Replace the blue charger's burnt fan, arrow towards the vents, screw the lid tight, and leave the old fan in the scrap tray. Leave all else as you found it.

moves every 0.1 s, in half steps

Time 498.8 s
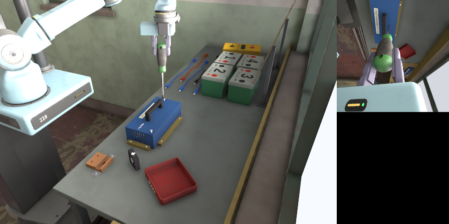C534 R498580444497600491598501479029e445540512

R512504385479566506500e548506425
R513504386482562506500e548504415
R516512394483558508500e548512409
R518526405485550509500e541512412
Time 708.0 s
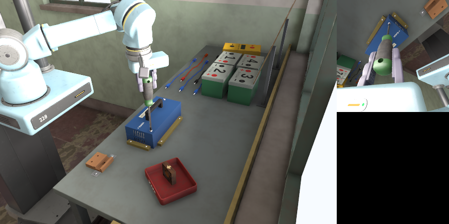C534 R480593413500600500406500467029e462560491

R499510508500596500500e497508512
R500510510500594500500e497510512
R502510509500594500500e497508510
R503510508498562501500e497506510
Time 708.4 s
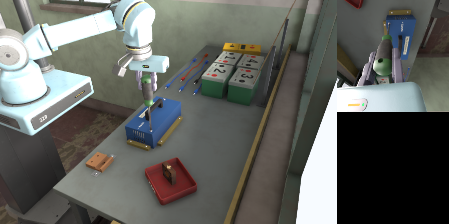C534 R480593416500600499405501532029e461560493

Re499508506
hold
hold
R500498500
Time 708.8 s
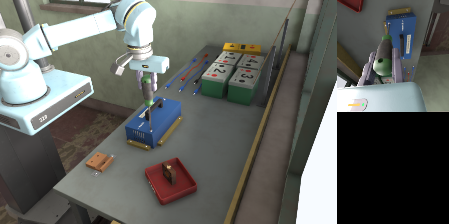C534 R480593416500600499407500536029e461560494

R499486498500492500500
R496486495500452500500
R495494491500408500500
R498500484502386499500
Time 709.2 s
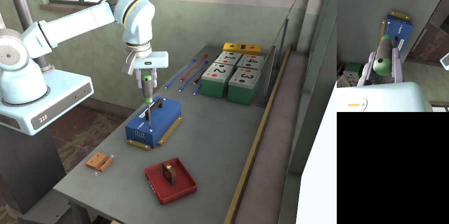C534 R480591414500600499401500489029e459552494

R499500483502384499500
R505498486500384500500
R510498490500382500500
R511500491500382500500
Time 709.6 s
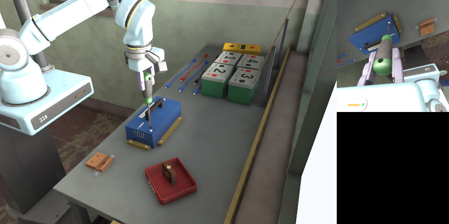C534 R481591411500600500446500416029e456536490

R512500493500384500500
R513498497500382500500
R513498497502382499500
R512500499502384499500e472436464
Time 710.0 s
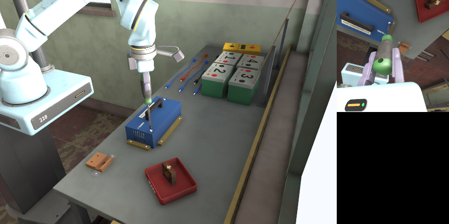C534 R484591411501600500532500405029e451522484

R514500505500382500500e470438465
R512498509500382500500e469444466
R509500511500384500500e470452465
R507500512500382500500e470456465
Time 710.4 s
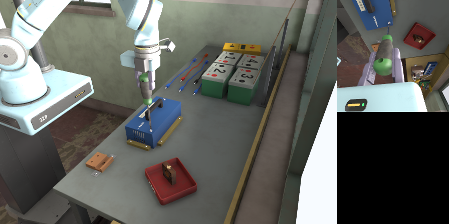C534 R486591412500600501590500456029e444510476

R505498514500382500500e470458465
R501500514500384500500e470460465
R498500514500384500500e470464465
R494500512500382500500e469466463
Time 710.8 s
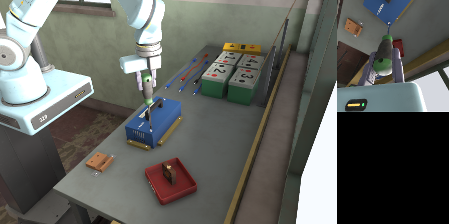C534 R487591415500600501590500543029e437501468

R491500512500382500500e469468463
R490498510500384500500e472472464
R488498507500384500500e472474464
R488500504500392500500
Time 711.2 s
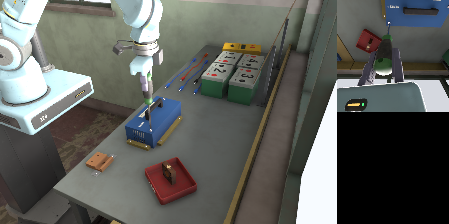C534 R484591417499600500513500599029e431495460

R488500501500400500500
R490500500500404500500
R490500497500404500500
R489500496500404500500
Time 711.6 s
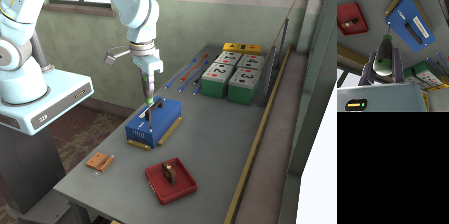C534 R482591417499600500443500582029e428493457

R489500493500406500500
R491500489502406499500
R494500492502432499500
R498500497500470500500
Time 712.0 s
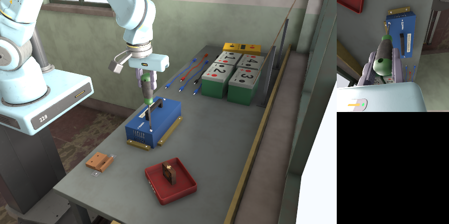C534 R480591415500600500408500539029e427492456

hold
hold
hold
R501502502e505504509
R502506503e508506514
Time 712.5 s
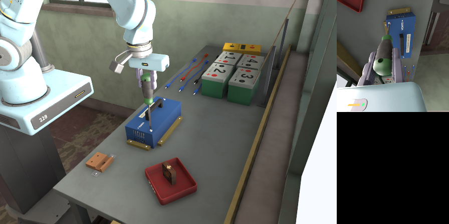C534 R480591416500600500407500537029e428492456

R501514502e513508513
R500520500500508500500e515512513
R504516505500550500500e518516526
R505514509500594500500
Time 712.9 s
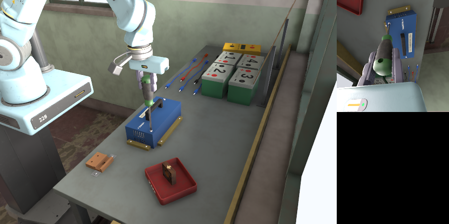C534 R481593416500600500414500551029e431494460

R509514508501614502500
R512514509501618502500
R515514509500618503500e538542549
R515514506500620503500
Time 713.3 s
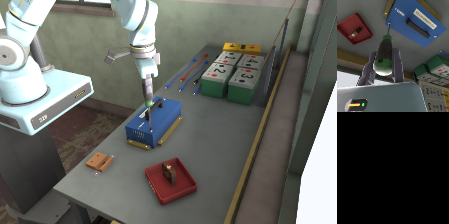C534 R483593418500600499484501599029e436501472

R516514501501620502500
R512514496503618500500
R511514494503620500500
R509514493503620500500
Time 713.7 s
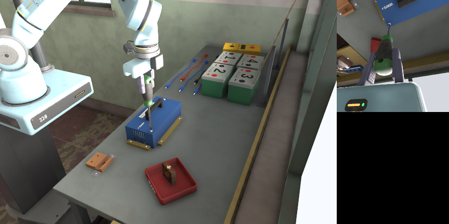C534 R485593417500600499559500581029e444512481

R507514489503620500500
R506514488503616500500
R504514489503608500500e531556514
R501514494500596500500e522542508
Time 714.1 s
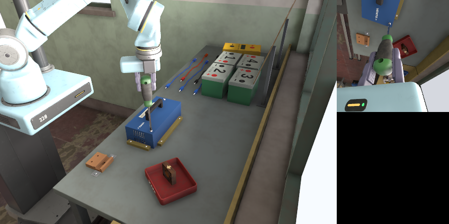C534 R487593414500600500600500507029e451524486

R498514491502594499500
R495514491502604499500
R494514492502614499500
R492514496499620498500
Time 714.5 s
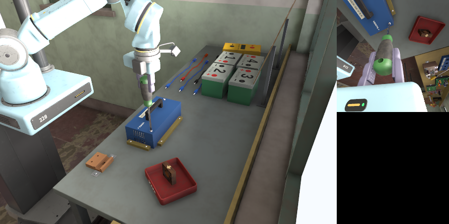C534 R485593412500600500570500428029e456535488

R492514496500620500500
R489514496502620499500
R487514500500620497500
R488514504499622498500
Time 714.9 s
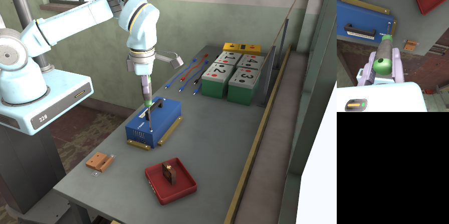C534 R483593411500600501499501400029e460548489

R490514510497618500500
R489514509499610498500
R495514506500602500500e505542506
R496514508500598500500e501520507
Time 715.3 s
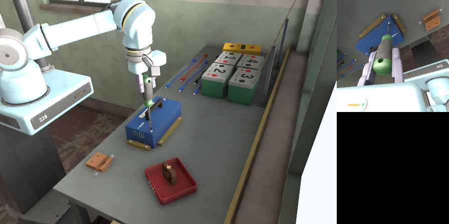C534 R480593413500600500418500442029e462559491

R499512511498596501500e497512515
R500512513498596501500e497514515
R500514510500598500500e497512512
R502514509500592500500e497508510
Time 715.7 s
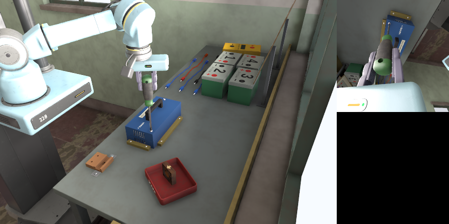C534 R480593415500600499400500502029e461559493

R504512505501558502500e499508506
R501512502501524502500
hold
hold
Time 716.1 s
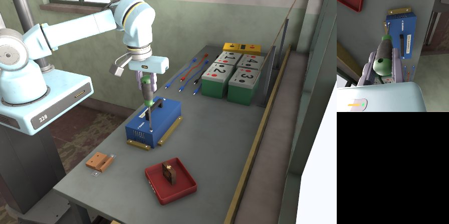C534 R480593416501600500407501536029e461559494

R502498499
R502486499500492503500
R498486497498450501500
R497492492500406500500
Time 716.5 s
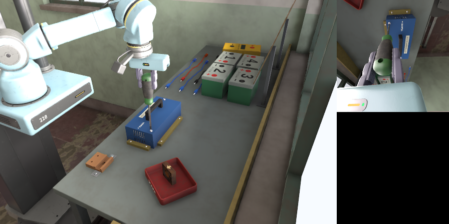C534 R480591415500600499402500521029e460555494

R498498484502386499500
R502500483502384499500
R506500488500384500500
R505500491499382498500
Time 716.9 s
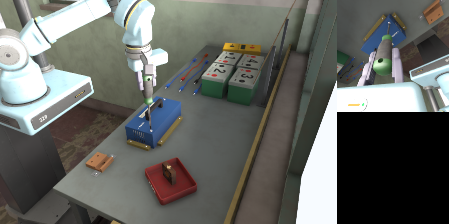C534 R481591412500600500422500438029e457540491

R507498492499384498500
R512498493500384500500
R514500495500382500500e474430467
R512500499500384500500e472432464
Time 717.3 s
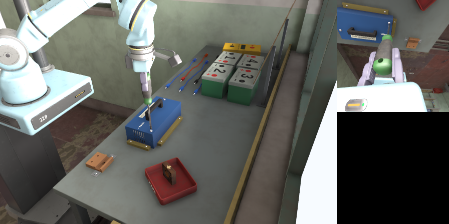C534 R483591411501600500500500400029e452525486

R512498503500382500500
R514500505500382500500
R511500507500382500500
R509498508500384500500e472450461
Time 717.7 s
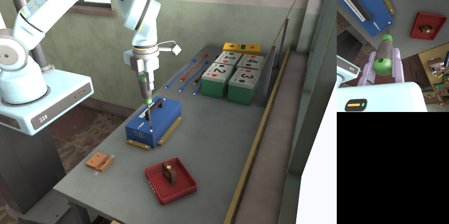C534 R485591412501600500578499437029e446513478

R507498512500384500500e471452459
R504500512500384500500e471458462
R501500514500382500500e471462462
R500500513500382500500e471464462
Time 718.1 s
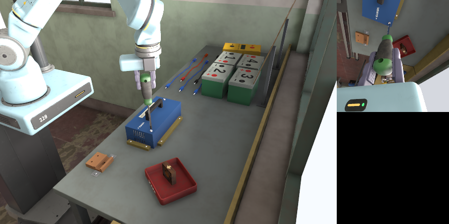C534 R486591414500600501599500510029e439503470

R496500511500382500500e471468462
R493500511500384500500e470470465
R490498510500382500500e470470465
R488498507500382500500e472474464
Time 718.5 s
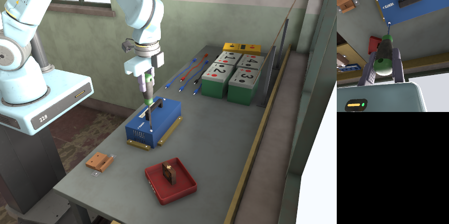C534 R485591417500600501544500590029e433496461

R486500505499392498500
R488500504499400498500
R490500500500402500500
R489500496500402500500
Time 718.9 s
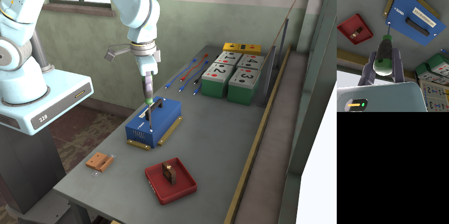C534 R483591417500600500466500594029e429493457

R491500495500402500500
R491500495500406500500
R494500492500408500500
R495500494500434500500
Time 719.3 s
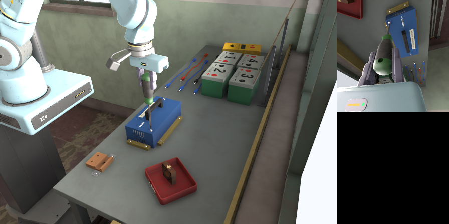C534 R481591416500600500417500555029e428492456

R498500497500472500500
R500500500
hold
hold
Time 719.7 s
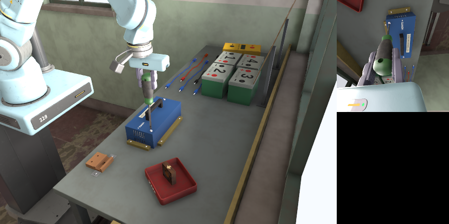C534 R481591416500600500407500537029e428492456

R500510500e509506511
R501522502e519514518
R502522503500532500500e524518527
R505514509500578500500e523520540
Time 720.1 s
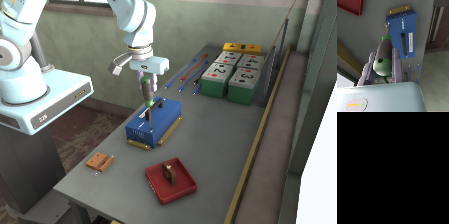C534 R481593416500600500411500546029e430494459

R507514509500604500500e528528546
R513514510500612503500e531534549
R512514506501612502500e534538547
R514514505501612502500e537542547
